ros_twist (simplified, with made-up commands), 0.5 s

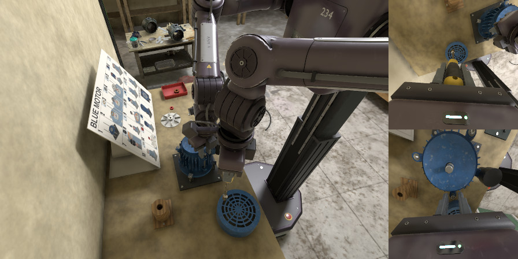R 450 58 198, 0 0 -100, -94 -33 0, 22. L 448 247 386, -1 -1 -100, -42 -91 1, 32. Base. Camera 577 473 821, -14 -65 -75, -97 25 -3

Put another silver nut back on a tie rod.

right_twist: {linear: {x: -0.004, y: -0.052, z: 0.100}, angular: {x: -0.01, y: 0.01, z: -0.06}}
right_gripper: {position: 0.022}
left_twist: {linear: {x: 0.000, y: 0.001, z: 0.000}, angular: {x: 0.00, y: 0.00, z: 0.00}}
left_gripper: {position: 0.000}
cmd_vel: {linear: {x: 0.000, y: 0.000}, angular: {z: 0.000}}
